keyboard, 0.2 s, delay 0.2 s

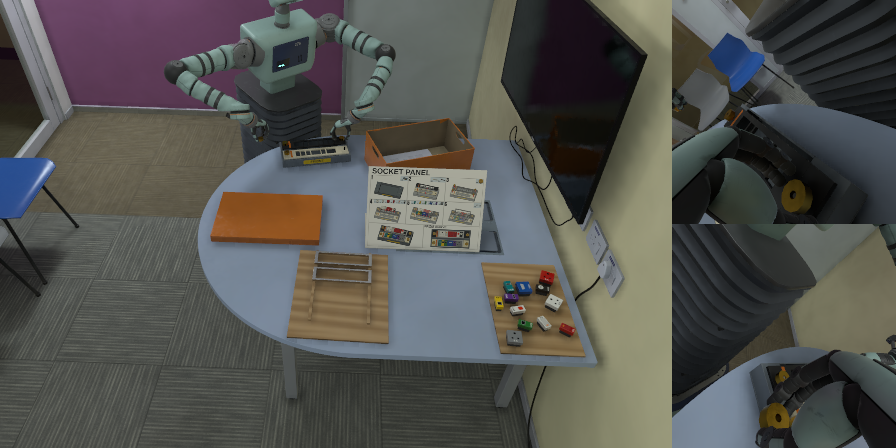R -298 1288 1902, 0 100 0, 68 0 73, 16, tips 13 24 104, 20 53 105, 5 53 105. L 46 1358 2020, 1 100 2, 100 -1 -4, 37, tips 13 -15 105, 20 -64 105, 5 -64 105. Base. Camera 1419, 1 68 73, 100 -2 0

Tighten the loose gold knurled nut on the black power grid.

R> x15 L> d1 f1 s1 q19 x1
